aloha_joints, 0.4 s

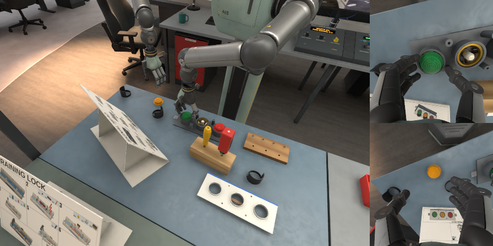R joints 103 48 -124 119 -64 -4 66, 437 -248 155, 0 0 -100, -3 100 0, 85, tips 0 -56 145, 23 47 147, 0 47 147, -23 47 147. L joints 82 9 -111 96 -68 -10 90, 432 -5 73, 0 -2 -100, -5 100 -1, 59, tips 0 39 145, 23 -31 147, 0 -38 147, -23 -30 147. Torso joints 834. Base. Camera 965 474 759, -50 -46 -73, -69 72 2
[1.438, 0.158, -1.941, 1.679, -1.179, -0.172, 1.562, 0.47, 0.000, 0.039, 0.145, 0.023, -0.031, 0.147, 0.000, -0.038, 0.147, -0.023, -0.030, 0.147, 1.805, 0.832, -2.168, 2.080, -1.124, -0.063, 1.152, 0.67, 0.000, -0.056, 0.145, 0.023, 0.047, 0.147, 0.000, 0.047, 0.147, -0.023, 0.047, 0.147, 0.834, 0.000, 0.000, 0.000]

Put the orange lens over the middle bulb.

[1.557, 0.289, -1.894, 1.859, -1.245, -0.104, 1.607, 0.45, 0.000, 0.038, 0.145, 0.023, -0.037, 0.147, 0.000, -0.037, 0.147, -0.023, -0.037, 0.147, 1.592, 0.760, -2.171, 1.956, -1.007, -0.201, 1.085, 0.50, 0.000, -0.042, 0.145, 0.023, 0.036, 0.147, 0.000, 0.036, 0.147, -0.023, 0.036, 0.147, 0.834, 0.000, 0.000, 0.000]
